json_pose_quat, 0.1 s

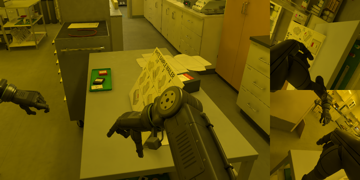R 429 -157 224, -2 22 -98, -12 97 22, 61, tips 13 -11 103, 13 89 104, 5 37 62, -8 34 56, -18 33 50. L 415 246 153, 42 -3 -91, -48 84 -25, 25, tips 13 -14 91, 13 -65 91, 5 -37 62, -8 -34 55, -18 -32 50. Base. Camera 119 -455 621, 67 56 -49, 63 -77 -2
{"right": {"position": [0.429, -0.157, 0.224], "rotation": [0.006, 0.062, -0.992, -0.111], "gripper": 0.061, "thumb": [0.013, -0.011, 0.103], "index": [0.013, 0.089, 0.104], "middle": [0.005, 0.037, 0.062], "ring": [-0.008, 0.034, 0.056], "little": [-0.018, 0.033, 0.050]}, "left": {"position": [0.415, 0.246, 0.153], "rotation": [0.203, -0.271, 0.938, -0.074], "gripper": 0.025, "thumb": [0.013, -0.014, 0.091], "index": [0.013, -0.065, 0.091], "middle": [0.005, -0.037, 0.062], "ring": [-0.008, -0.034, 0.055], "little": [-0.018, -0.032, 0.050]}, "base": [0.000, 0.000, 0.000]}

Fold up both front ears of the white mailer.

{"right": {"position": [0.429, -0.159, 0.224], "rotation": [0.005, 0.062, -0.992, -0.112], "thumb": [0.013, -0.010, 0.103], "index": [0.014, 0.089, 0.104], "ring": [-0.008, 0.034, 0.055]}, "left": {"position": [0.415, 0.245, 0.153], "rotation": [0.204, -0.271, 0.938, -0.072], "thumb": [0.013, -0.013, 0.091], "index": [0.013, -0.066, 0.091], "middle": [0.005, -0.037, 0.063], "ring": [-0.009, -0.034, 0.056]}, "base": [-0.004, 0.027, -0.040]}
